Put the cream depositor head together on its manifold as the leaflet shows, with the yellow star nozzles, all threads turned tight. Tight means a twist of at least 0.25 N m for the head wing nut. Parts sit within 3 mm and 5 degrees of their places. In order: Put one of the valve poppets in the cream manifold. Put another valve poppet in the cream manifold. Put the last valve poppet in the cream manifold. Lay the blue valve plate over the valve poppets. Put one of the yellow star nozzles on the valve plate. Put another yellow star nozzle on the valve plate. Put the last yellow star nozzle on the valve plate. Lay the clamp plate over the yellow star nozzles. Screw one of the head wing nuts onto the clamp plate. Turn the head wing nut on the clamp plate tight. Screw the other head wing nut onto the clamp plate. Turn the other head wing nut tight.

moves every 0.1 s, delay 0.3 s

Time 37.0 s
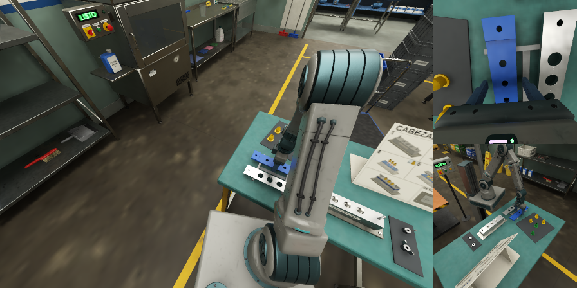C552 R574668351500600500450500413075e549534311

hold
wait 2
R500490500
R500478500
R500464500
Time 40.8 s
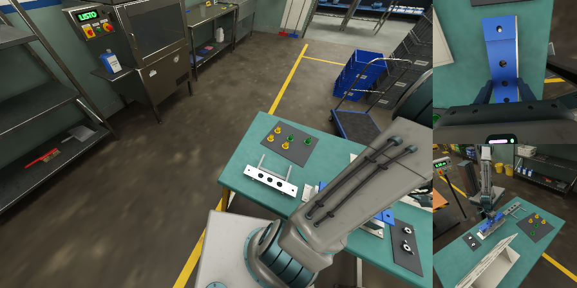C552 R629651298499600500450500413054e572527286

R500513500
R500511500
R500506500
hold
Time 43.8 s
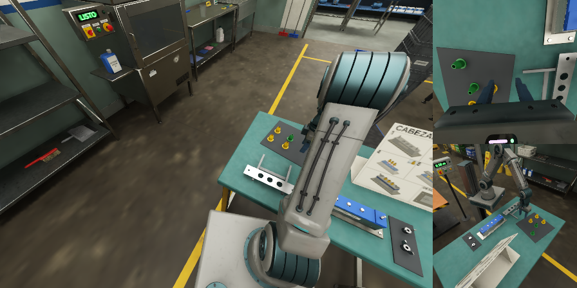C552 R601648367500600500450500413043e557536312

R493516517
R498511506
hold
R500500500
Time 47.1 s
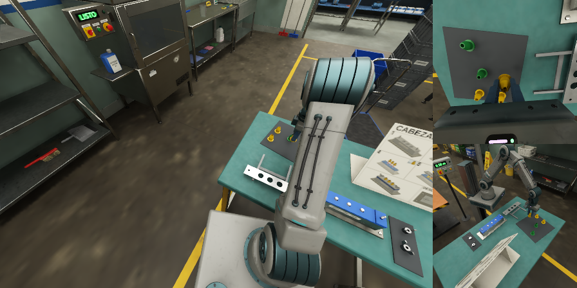C552 R599645373500600500450500413023e556536313

R525500450
R525500450
R525501450
R525501450
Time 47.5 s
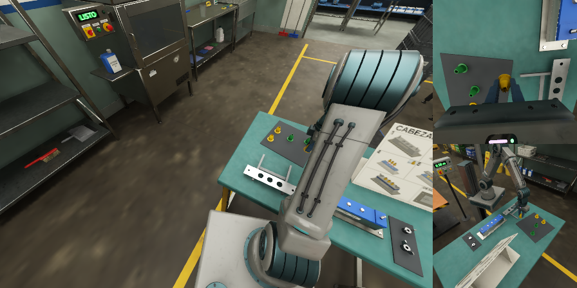C552 R609644353500600500450500413023e560531303

R525501450
R525500451
R525500450
R525500451
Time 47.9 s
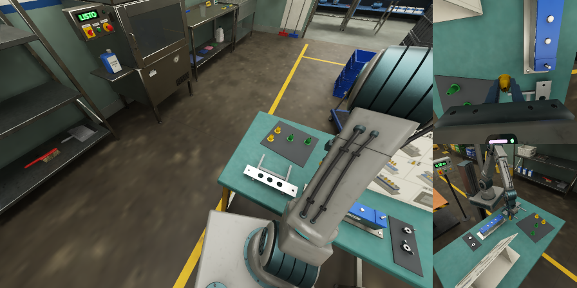C552 R618645335500600500450500413023e563529297

R525501450
R525501451
R524503453
R521505458
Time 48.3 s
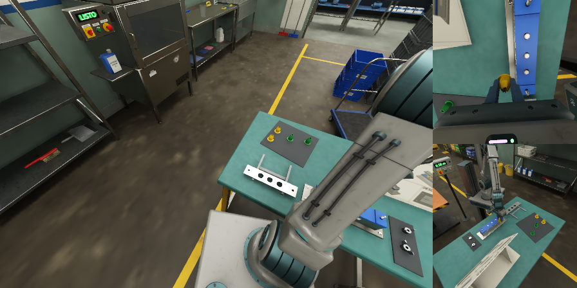C552 R629645312500600500450500413023e569527288

R514511472
R507515485
R502511495
R501504499500500500500
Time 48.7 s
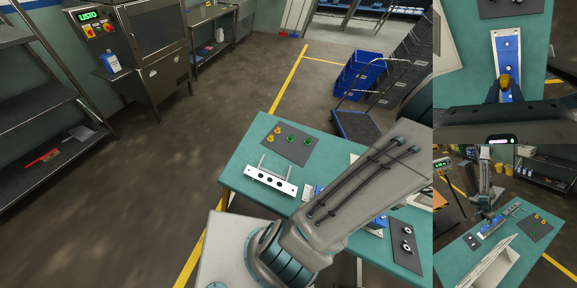C552 R638646294500600500450500413023e575528284

hold
hold
R500505502
R500510503
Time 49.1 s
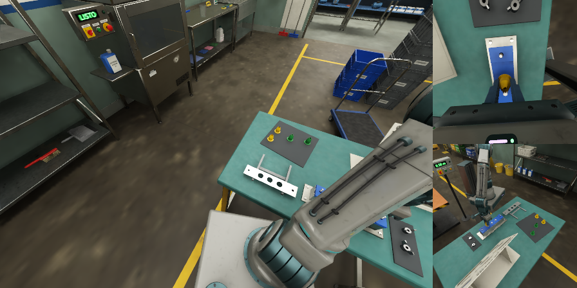C552 R639650292500600500450500413023e577529285

R500512502
R500510501
R500506500
hold
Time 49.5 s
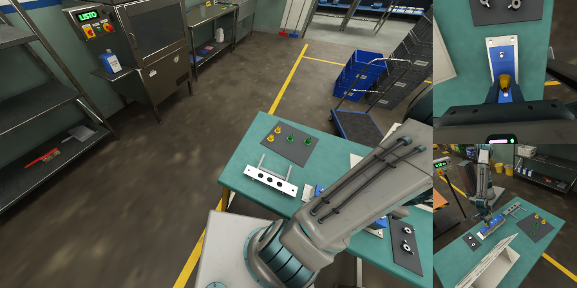C552 R639652293499600500450500413023e579530286

R500501500
hold
R500501500500500500513
hold
hold
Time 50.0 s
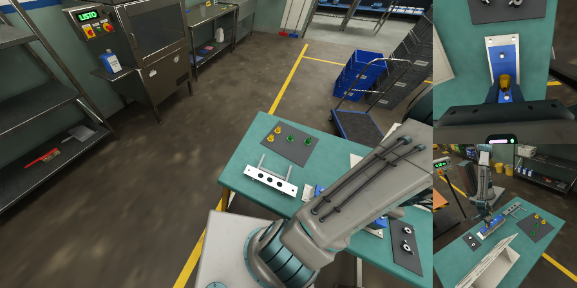C552 R639654293499600500450500413023e580531287

hold
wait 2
R500488500
R499475502
R494465510
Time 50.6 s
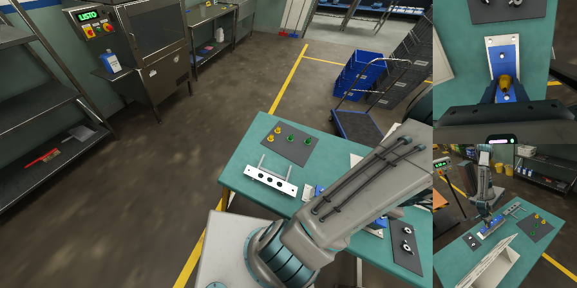C552 R639655293499600500450500413036e580531287

R487466520
R479478534
R474492543
R471501548
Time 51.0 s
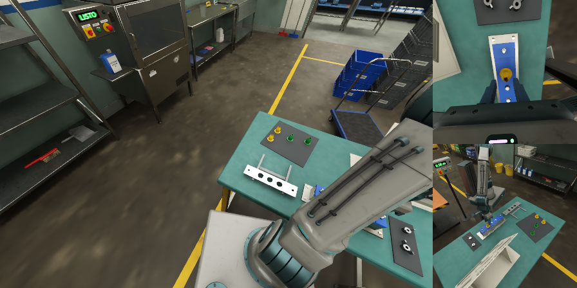C552 R637643297500600500450500413036e572526284

R471502549
R471502548
R471502548501500500503
R472502548
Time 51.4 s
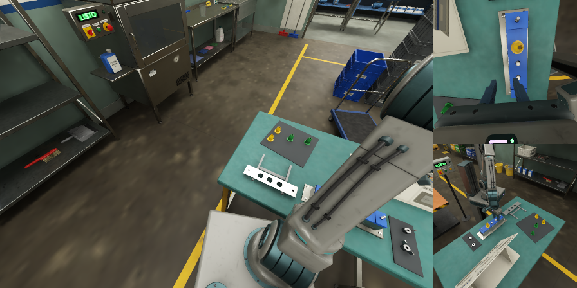C552 R626641315500600500450500413036e565525287

R471501548
R471501549
R471501549
R471502548
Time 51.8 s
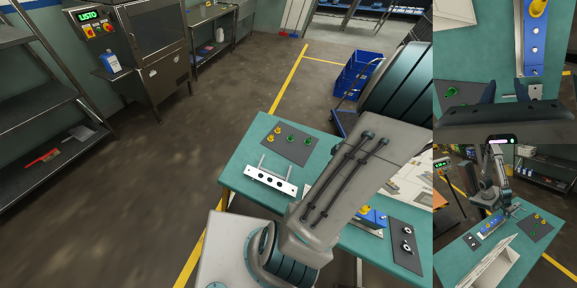C552 R614642335500600500450500413039e560527294

R471502548
R471502548
R471502548
R471502548
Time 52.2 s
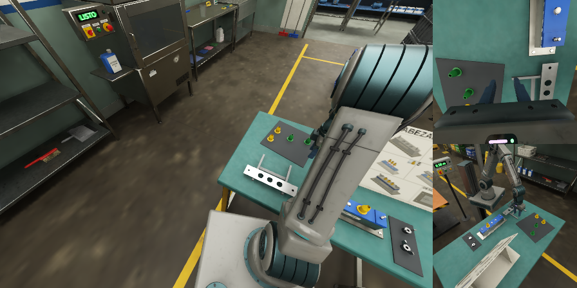C552 R604642352500600500450500413039e557529300

R471504547500500500503
R472507547
R472510547
R474514544
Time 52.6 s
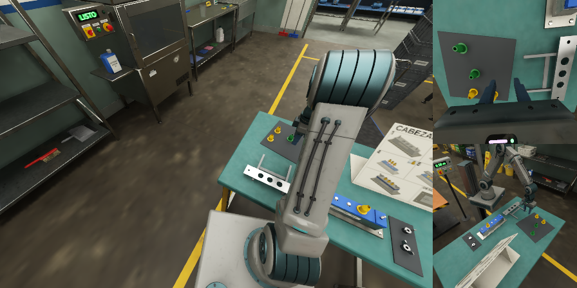C552 R593643372500600500450500413041e553534310

R477517538
R485519526
R492518513
R498512504
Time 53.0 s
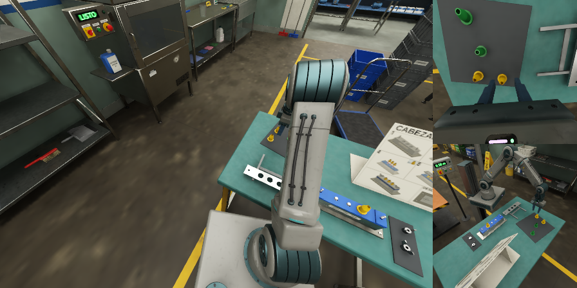C552 R581649392500600500450500413042e548545324

hold
hold
hold
R498509498
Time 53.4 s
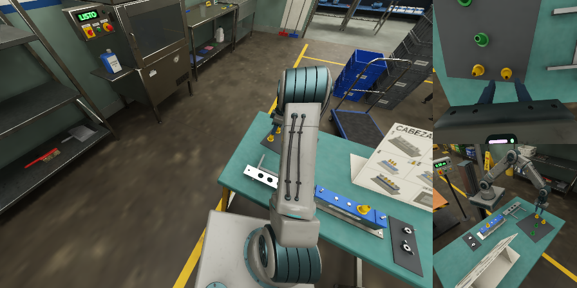C552 R579654396500600500450500413042e548549328

R497519497
R497527497
R499528499
R500524500
R500517500
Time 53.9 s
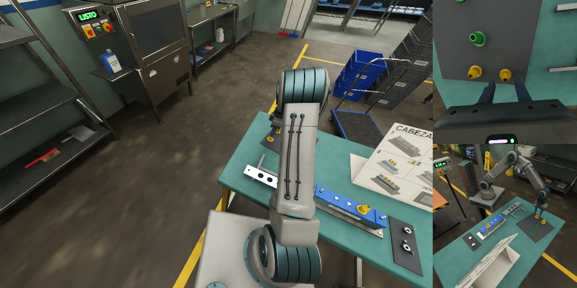C552 R578660395500600500450500413042e548551330

R500509500
hold
hold
R500499500500500500476
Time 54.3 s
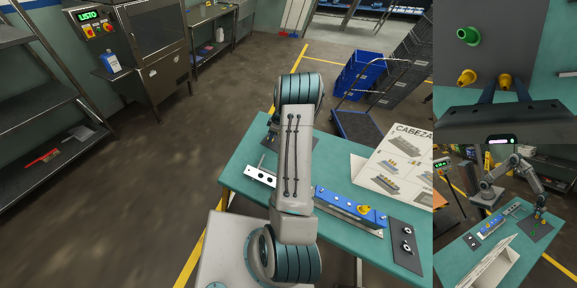C552 R578668395500600500450500413042e548554332

hold
hold
hold
hold
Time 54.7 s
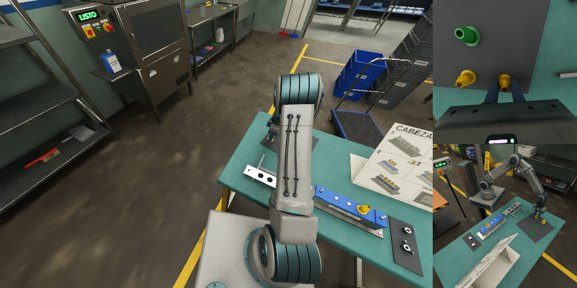C552 R578668395500600500450500413023e548554333

R500500500500500500494
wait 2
R500486500e504492493
R501471499e502485487
R502455497
R503450493
R510456480
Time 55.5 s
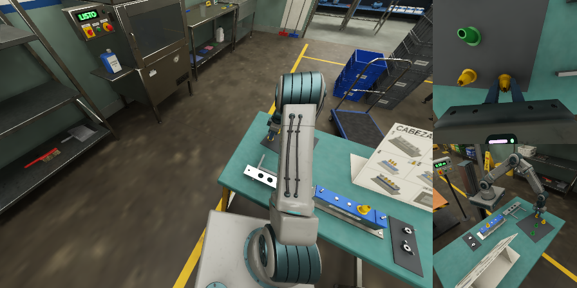C552 R578662395500600500450500413023e549551330

R520469464
R527485452
R528495448
R528500447
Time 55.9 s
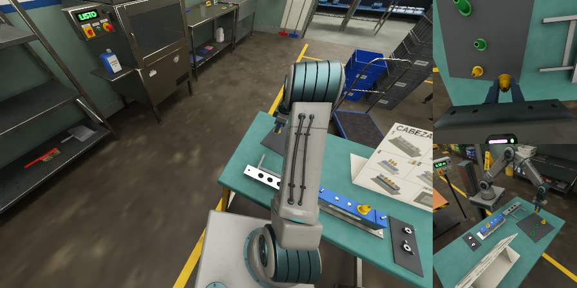C552 R582645387500600500450500413023e549540319

R528500447
R529500447
R529501447
R528501448
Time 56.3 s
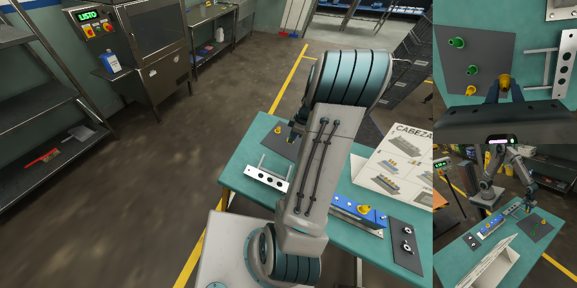C552 R593644365500600500450500413023e553532307

R528501447
R528500447
R528500447
R529500448
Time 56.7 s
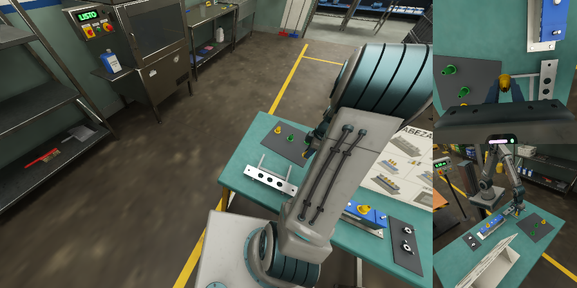C552 R603644347500600500450500413023e556529300

R529500447
R528501447
R528501447
R527502450
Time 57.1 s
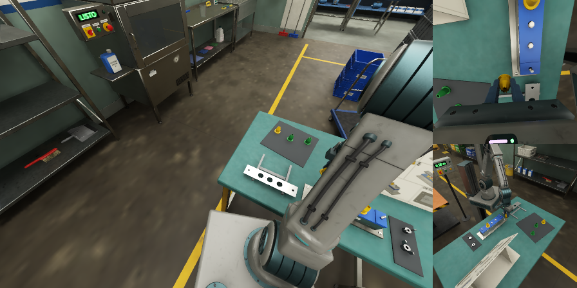C552 R614644325500600500450500413023e560525291

R525504454
R517511468
R509516482
R503512494
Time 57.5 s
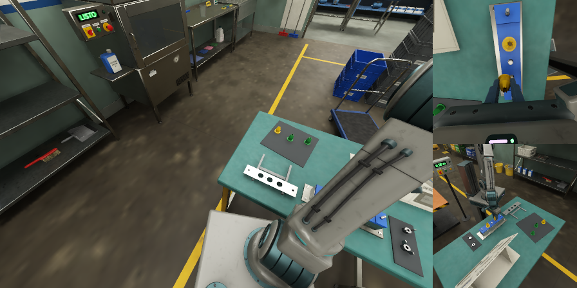C552 R626645302500600501450500413023e567525283

hold
R500500500500500500500
hold
R501501501
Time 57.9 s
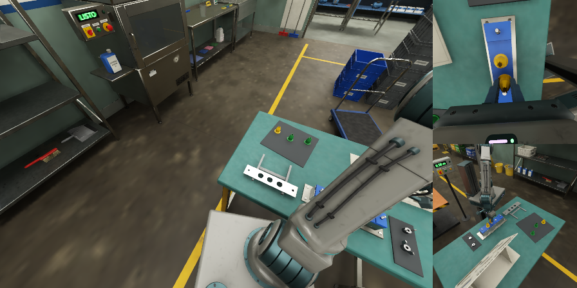C552 R629650297500600500450500413023e571526284

R501505503
R501509504
R501511503
R501510501
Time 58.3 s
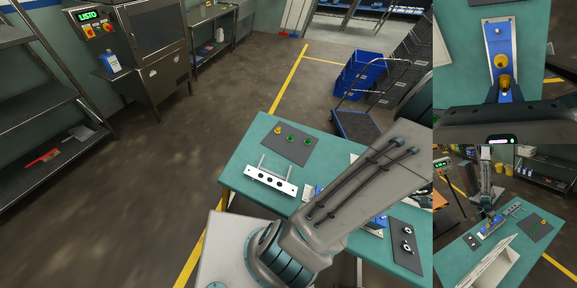C552 R629650297499600500450500413023e572527285

R500506500
hold
hold
R500500500500500500513
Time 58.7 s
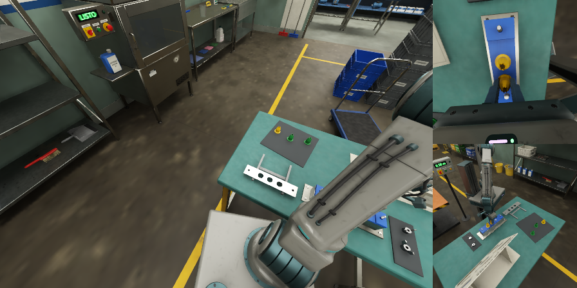C552 R629654298499600500450500413023e574528287

hold
hold
hold
hold
hold
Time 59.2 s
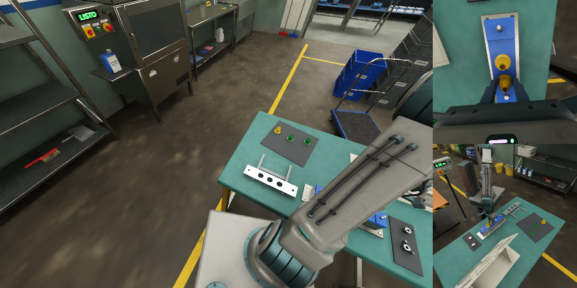C552 R629654298499600500450500413036e574528287

R500488500
R499475502
R496465510
R492466522
R488478537
R484493547
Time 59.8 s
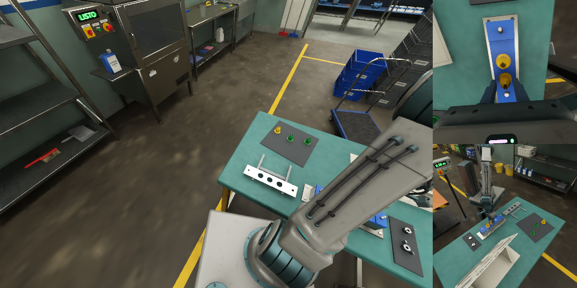C552 R629650298500600500450500413036e571526285

R482501552
R482502554
R482501553
R482502553501500500503
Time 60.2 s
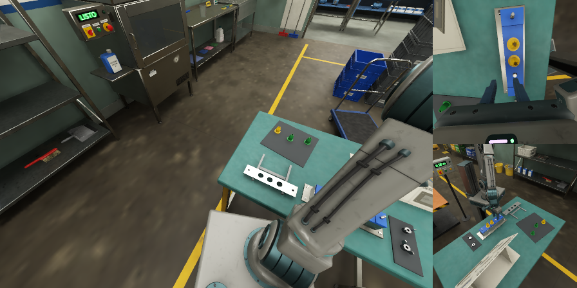C552 R624640314500600500450500413036e563525287

R481502553
R482502553
R482501553
R482502552
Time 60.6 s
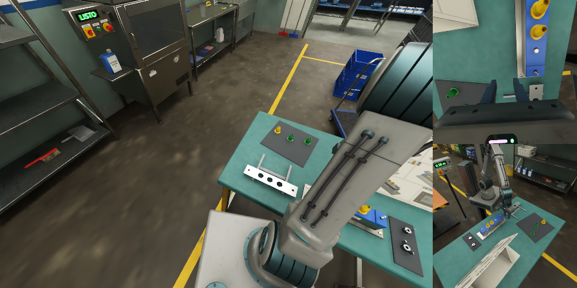C552 R617641336500600500450500413039e561528296

R482502552
R481502552
R481502553
R482502553
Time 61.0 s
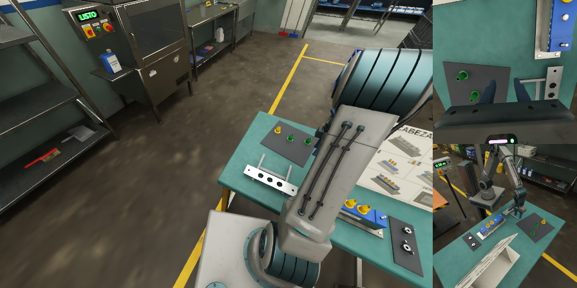C552 R610642357500600500450500414039e559533307

R482503553
R482504552500499500503
R482507552
R483510551
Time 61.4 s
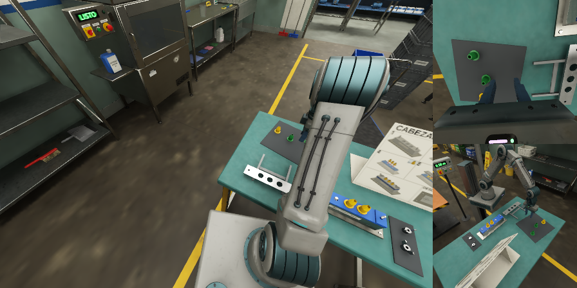C552 R602643379499600500450500414039e557542319

R484514548
R486517542
R490519528
R495519514
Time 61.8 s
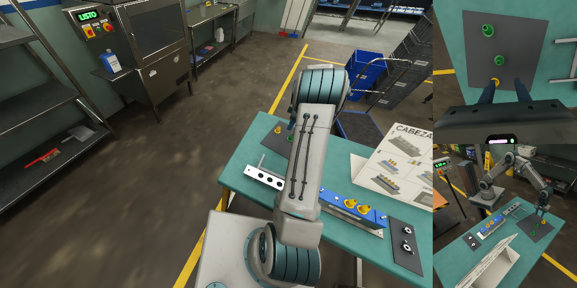C552 R596646400500600500450499413042e556554331

R499511505
R500504501
hold
hold
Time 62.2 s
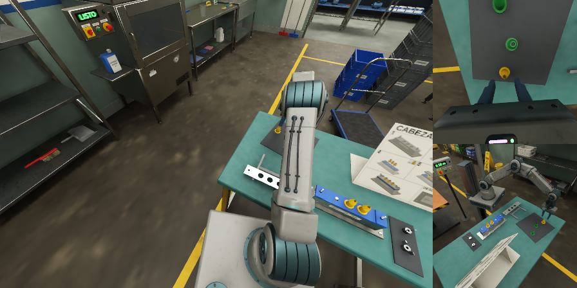C552 R592653410499600500450499413042e556562337

R500509499
R500519499500501500500
R500528499
R501528500
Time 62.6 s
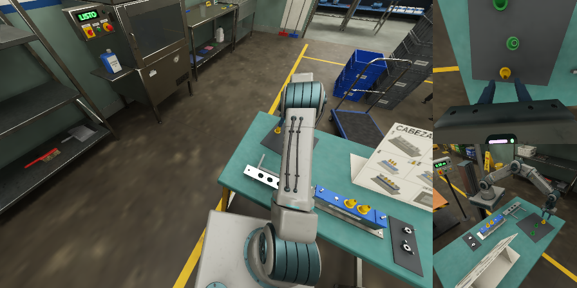C552 R592654411500600500450500413042e556563337

R500524499
R500517499
R500509500
hold
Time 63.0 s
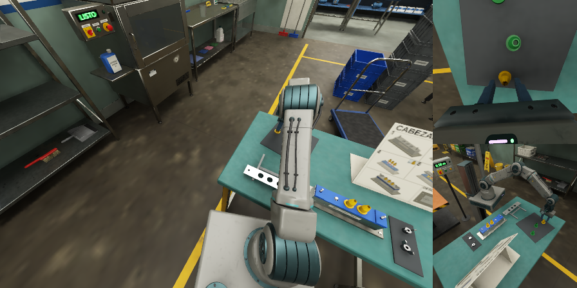C552 R592664410499600500450500414042e557567340

hold
R500499500500500500476
hold
R500500500
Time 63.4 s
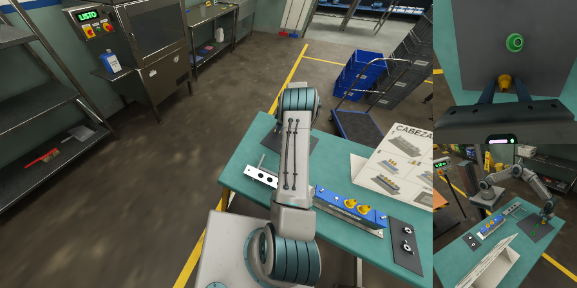C552 R592668410499600500450500414042e557568340

hold
hold
R500500500500500500494
hold
hold
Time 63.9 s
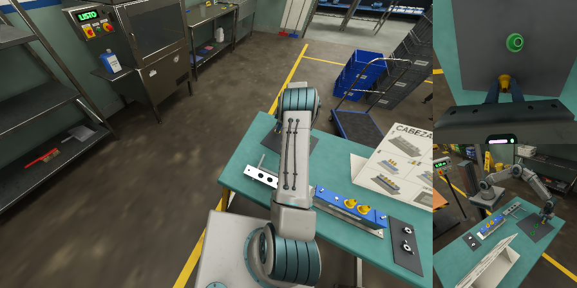C552 R592668410499600500450500414023e557568340

R500488500
R500474499
R500459498
R501453495
R505455484
R509465469
